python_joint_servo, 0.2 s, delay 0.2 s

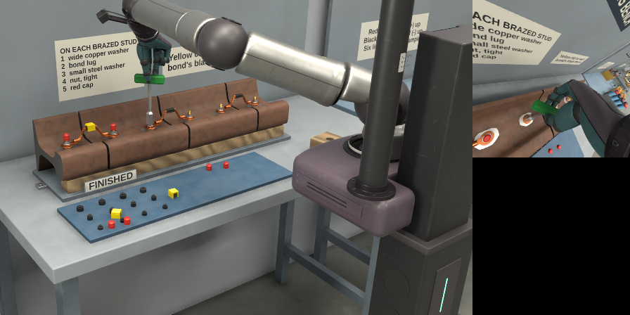R joints -56 71 -81 59 41 67 52, 684 187 1040, 0 -1 -100, 67 -75 0, 14, tips 13 32 124, 23 60 125, 6 63 125, -10 43 56, -22 42 51. Torso joints 707. Base. Camera -711 1003 1539, 71 -57 -41, -61 -79 4
arm.servo_j([-0.975, 1.239, -1.407, 1.035, 0.709, 1.168, 0.899])
arm.gripper.move(0.014)
arm.move_thumb(0.013, 0.032, 0.124)
arm.move_index(0.023, 0.060, 0.125)
arm.move_middle(0.006, 0.063, 0.125)
arm.move_ring(-0.010, 0.043, 0.056)
arm.move_little(-0.022, 0.042, 0.051)
torso.move(0.707)
base.move(0.000, 0.000, 0.000)

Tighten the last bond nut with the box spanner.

arm.servo_j([-0.970, 0.993, -1.161, 1.274, 0.788, 0.769, 0.163])
arm.gripper.move(0.000)
arm.move_thumb(0.019, 0.059, 0.113)
arm.move_index(0.021, 0.046, 0.119)
arm.move_middle(0.005, 0.050, 0.119)
